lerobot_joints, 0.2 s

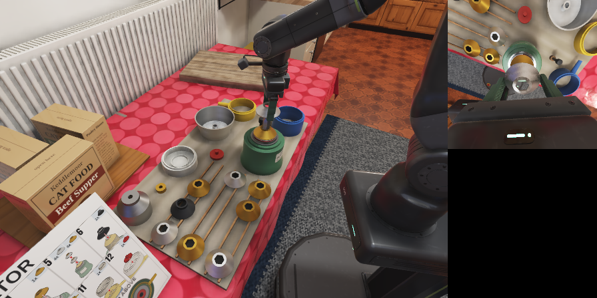R joints 23 27 97 0 56 -32, 422 -227 242, 0 0 -100, 16 -99 0, 75. Torso joints 478. Base. Camera 458 432 687, 11 -71 -69, -99 -15 0
{"j1.pos": 23.2, "j2.pos": 27.1, "j3.pos": 97.2, "j4.pos": -0.1, "j5.pos": 55.6, "j6.pos": -32.3, "grip.pos": 68, "t1.pos": 477.9, "forward.pos": 0.0, "left.pos": 0.0, "turn_left.pos": 0.0}

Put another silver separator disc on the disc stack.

{"j1.pos": 23.2, "j2.pos": 28.4, "j3.pos": 98.2, "j4.pos": -0.1, "j5.pos": 53.3, "j6.pos": -32.3, "grip.pos": 59, "t1.pos": 477.8, "forward.pos": -0.1, "left.pos": 0.2, "turn_left.pos": 0.0}
